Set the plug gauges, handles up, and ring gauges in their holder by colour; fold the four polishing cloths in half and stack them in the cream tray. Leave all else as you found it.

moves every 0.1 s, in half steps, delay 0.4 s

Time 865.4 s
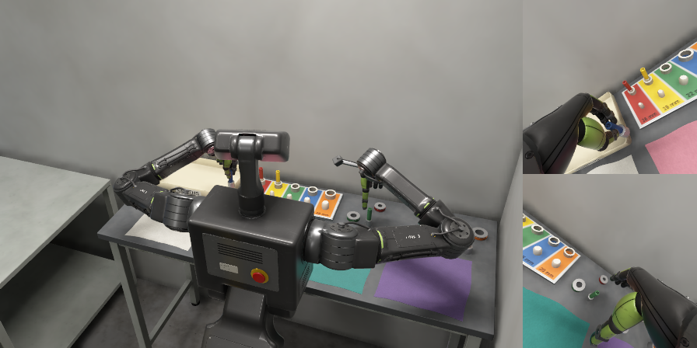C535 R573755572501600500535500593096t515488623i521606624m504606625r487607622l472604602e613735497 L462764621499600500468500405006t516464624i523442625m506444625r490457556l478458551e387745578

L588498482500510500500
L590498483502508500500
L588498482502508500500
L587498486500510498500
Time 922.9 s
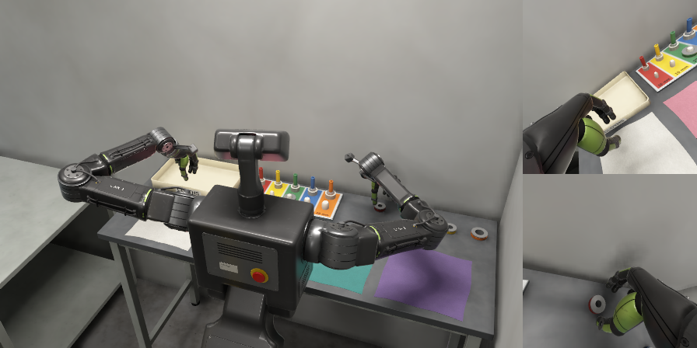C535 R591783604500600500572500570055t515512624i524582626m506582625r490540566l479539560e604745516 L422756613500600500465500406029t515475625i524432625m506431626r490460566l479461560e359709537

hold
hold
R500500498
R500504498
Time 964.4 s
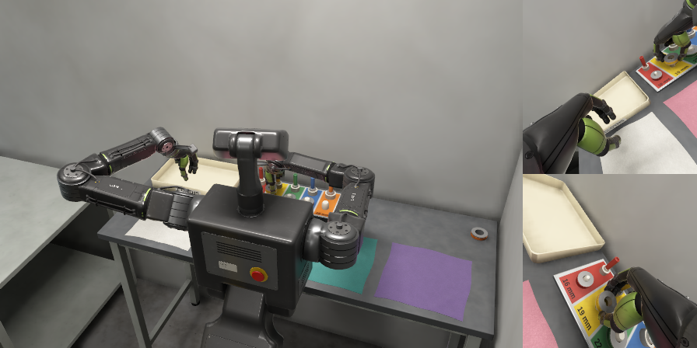C535 R495782624500600500487500599034t516521624i524571626m506570625r490543556l478542551e561731555 L422756613500600500465500406029t515475625i524432625m506431626r490460566l479461560e359708537

R503508496
R501506496
R501506496
R500506498
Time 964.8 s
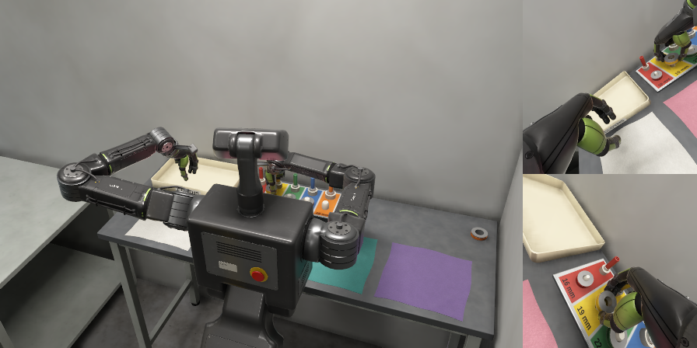C535 R495783624500600500487500599034t516521624i524571626m506570625r490543556l478542551e562732554 L422756613500600500465500406029t515475625i524432625m506431626r490460566l479461560e359708537

R500508498
R501506496
R503506496
R502506498
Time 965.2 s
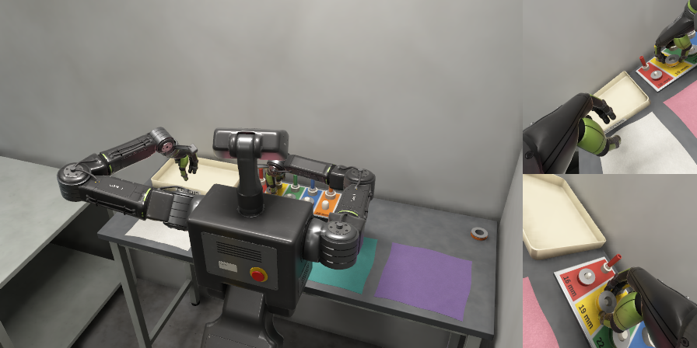C535 R495785624500600500487500599034t516521624i524571626m506570625r490543556l478542551e562733554 L422756613500600500465500406029t515475625i524432625m506431626r490460566l479461560e359708537

R500506498
R500506498
R500506498
R501508496
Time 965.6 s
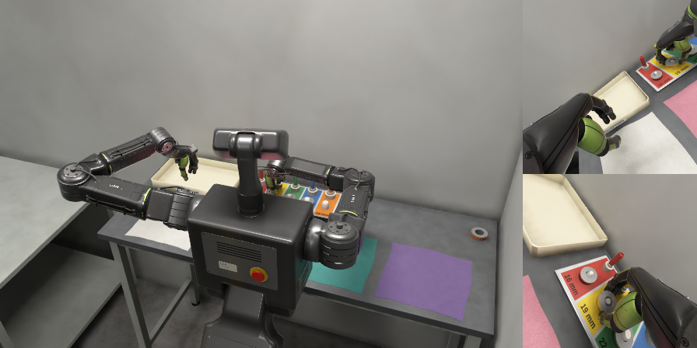C535 R495787624500600500487500599034t516521624i524571626m506570625r490543556l478542551e561734554 L422756613500600500465500406029t515475625i524432625m506431626r490460566l479461560e359708537

R501508496
R500496498
R503496496
hold
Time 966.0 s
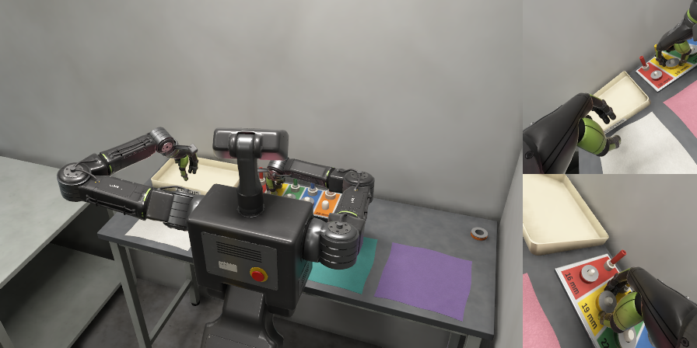C535 R495789624500600500487500599034t516521624i524571626m506570625r490543556l478542551e561735554 L422756613500600500465500406029t515475625i524432625m506431626r490460566l479461560e359708537

hold
hold
Rt501521495m499491498
R500498498t501519495i499490497m499492498
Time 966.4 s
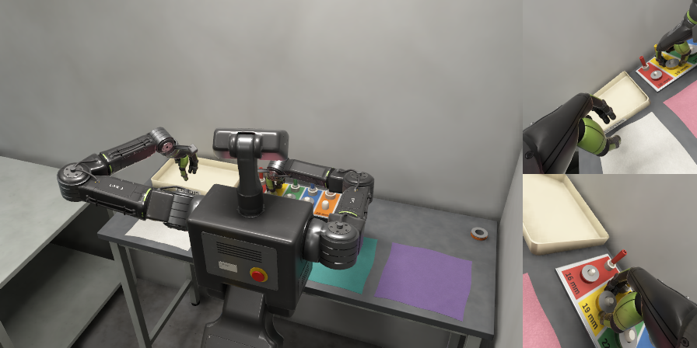C535 R495789624500600500487500599034t516521624i524571625m506570625r490543556l478542551e561735554 L422756613500600500465500406029t515475625i524432625m506431626r490460566l479461560e359708537

Rt500509499i500495499m500497499
Rt500499500i500501500m501500500
Rt500498500i500503500m501503500
Rt500496500i500505500m500505500
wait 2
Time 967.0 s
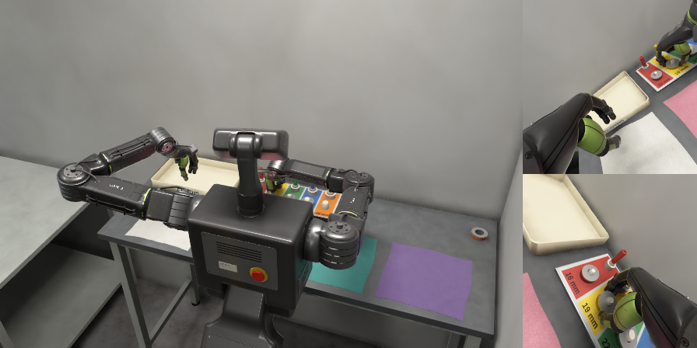C535 R495789624500600500487500599035t515520624i524571625m506570625r490543556l478542551e561735554 L422756613500600500465500406029t515475625i524432625m506431626r490460566l479461560e359708537

Ri500502500m500502500r500498504l500498503
Rr500499504l500499503
Ri499501500r500498507l501498506
Rr500500504l501500504
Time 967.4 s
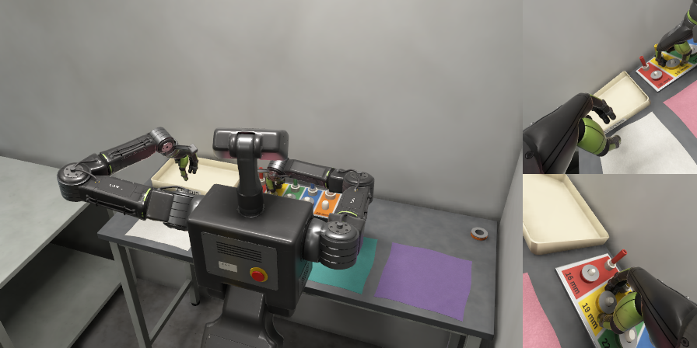C535 R495789624500600500487500599043t515517624i524575625m506575625r490543556l478542551e561735554 L422756613500600500465500406029t515475625i524432625m506431626r490460566l479461560e359708537

Rt500501500r500500503l500500503
Rr500500502l500500502
Rr500500502
Rr500500502
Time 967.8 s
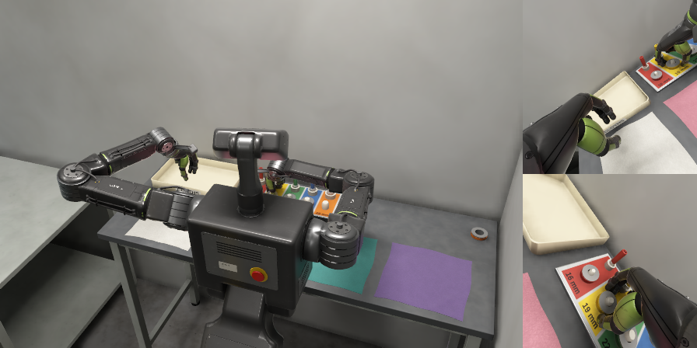C535 R495789624500600500487500599046t515516624i524577625m506577625r490541560l478540554e561735554 L422756613500600500465500406029t515475625i524432625m506431626r490460566l479461560e359708537

R503498496l501500501
Rr500499501
R503498496l501499501
Rr500499501
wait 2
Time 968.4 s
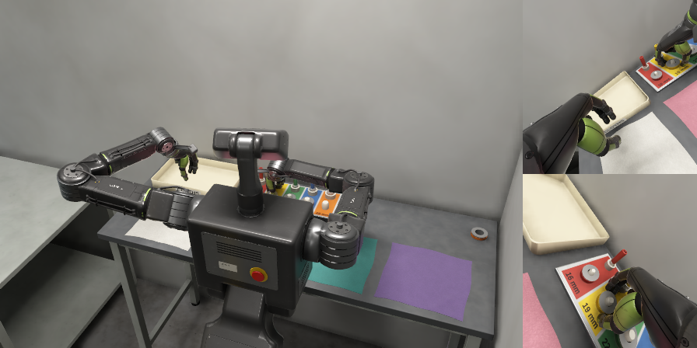C535 R495789624500600500487500599045t515517625i523577625m506577625r490541565l478540559e561735554 L422756613500600500465500406029t515475625i524432625m506431626r490460566l479461560e359708537

R502486498
R503472496
R503460496
R505452495500502500500
R515452484500506500500
R529462470500508500500
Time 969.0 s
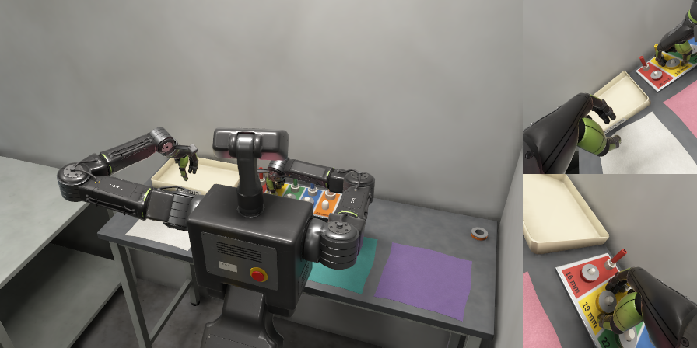C535 R496788623500600500487500599045t515517625i523577625m506577625r490540566l479539560e562734554 L422756613500600500465500406029t515475625i524432625m506431626r490460566l479461560e359708537

R550474456500512500500
R564486444500518500500
R574492445498520500500
R579496452498518500500
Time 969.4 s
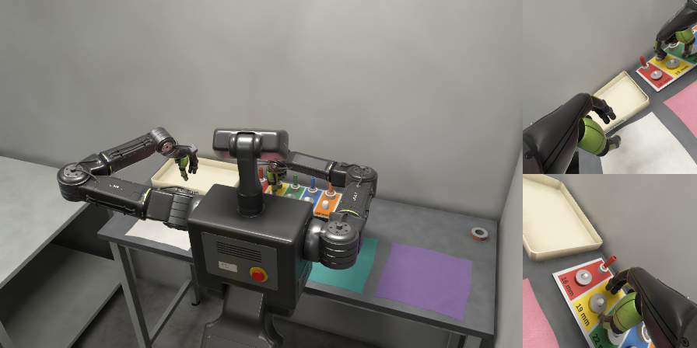C535 R497779622500600500489500599045t515517625i523577625m506577625r490540566l479539560e564729554 L422756613500600500465500406029t515475625i524432625m506431626r490460566l479461560e359708537

R582498461498516498500
R585500467499516496500
R586498470499516496500
R588498468499516496500e553504452
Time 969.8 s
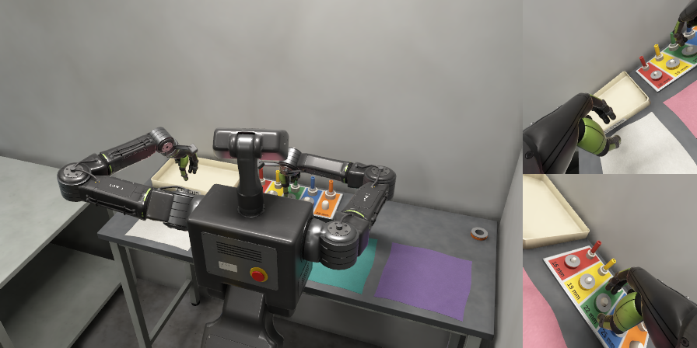C535 R512776611500600500503500600045t515517625i523577625m506577625r490540566l479539560e580727546 L422756613500600500465500406029t515475625i524432625m506431626r490460566l479461560e359708537

R588498468498516498500
R588500470498516498500
R588500470499516496500
R586498470499516496500
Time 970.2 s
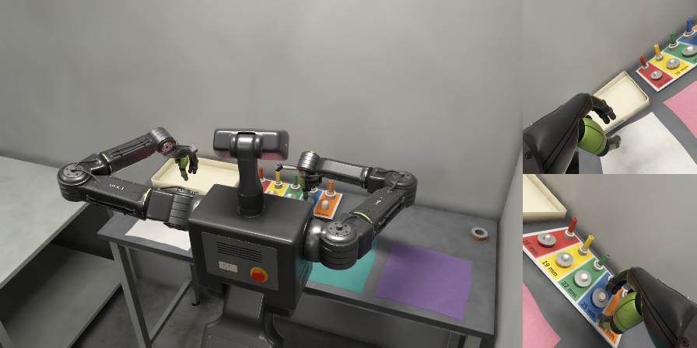C535 R531776604503600500515500599045t515517625i523577625m506577625r490540566l479539560e592727536 L422756613500600500465500406029t515475625i524432625m506431626r490460566l479461560e359708537

R586498470499514496500
R586498470499514496500t500494500i500506500m500506500
R588498472498512498500t500489500i500511500m500511500
R589498474498510498500m500510500
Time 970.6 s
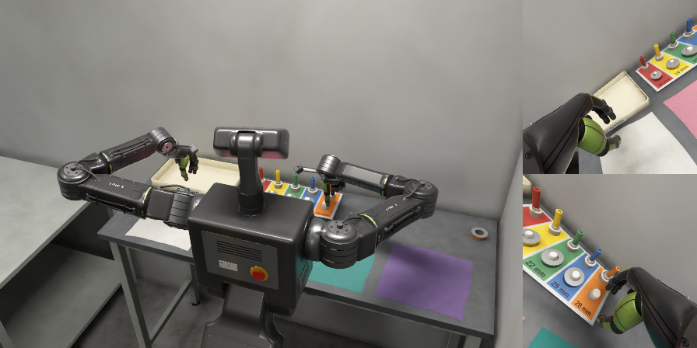C535 R547776598504600499525500597045t515517625i523577625m506577625r490540566l479539560e600726527 L422756613500600500465500406029t515475625i524432625m506431626r490460566l479461560e359707537

R589500474499510496500
R589500474499508496500
R589500474497508495500t500499500
R589498476499508496500
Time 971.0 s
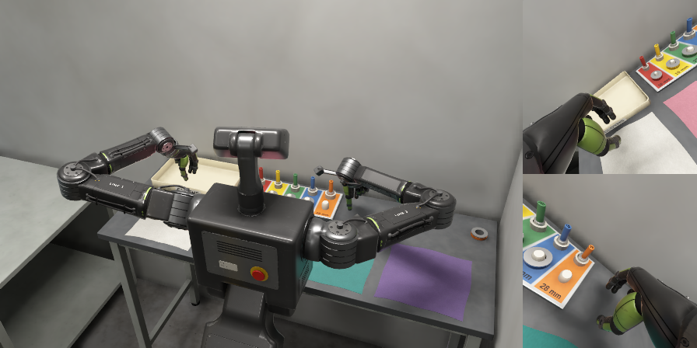C535 R566776592506600497535500594056t515512625i523583625m506582625r490540566l479539560e608726514 L422756613500600500465500406029t515475625i524432625m506431626r490460566l479461560e359707537

R587498476499506496500
R587500474499506496500
R589500474499508496500
R589500476498508498500
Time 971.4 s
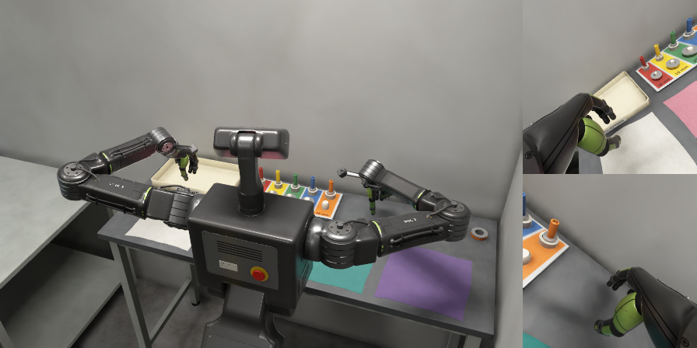C535 R586776587509599495541501591067t515506625i523588625m506588625r490540566l479539560e613725502 L422756613500600500465500406029t515475625i524432625m506431626r490460566l479461560e359707537

R587500476498508498500
R587500476499508496500
R587500476499506496500
R589500476499506496500
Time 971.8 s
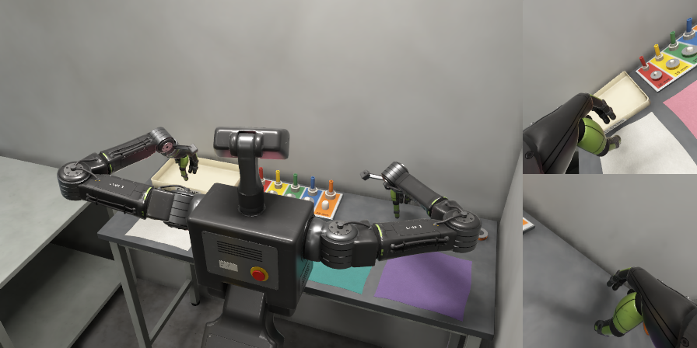C535 R608776581512599493547501588067t515506625i523588625m506588625r490540566l479539560e616724489 L422756613500600500465500406029t515475625i524432625m506431626r490460566l479461560e359707537

R589500474499508496500
R587498476499508496500
R587498476499508496500
R585500476499508496500
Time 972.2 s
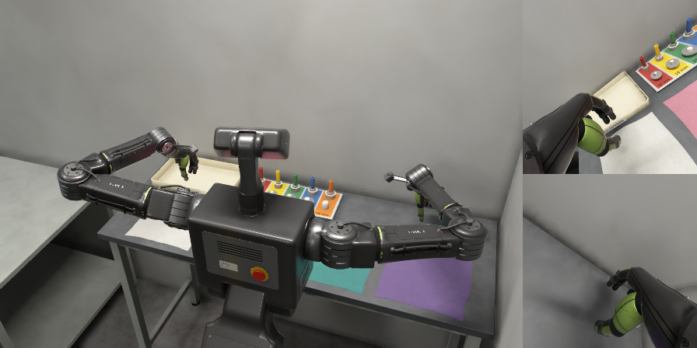C535 R627777576513599491551501586067t515506625i523588625m506588625r490540566l479539560e616724483 L423756613500600500465500406029t515475625i524432625m506431626r490460566l479461560e359707537

R577508478499506496500
R566516481499504496500
R550522482
R535524486
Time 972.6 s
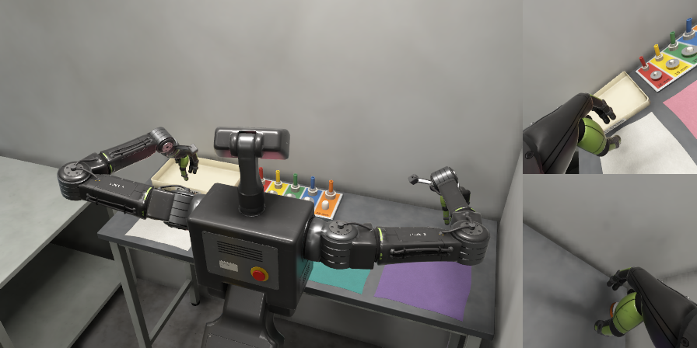C535 R646777571515598489556501583067t515506625i523588625m506588625r490540566l479539560e616724481 L423756613500600500465500406029t515475625i524432625m506431626r490460566l479461560e359707537

R524522490
R515516492
R507508495
R503502496
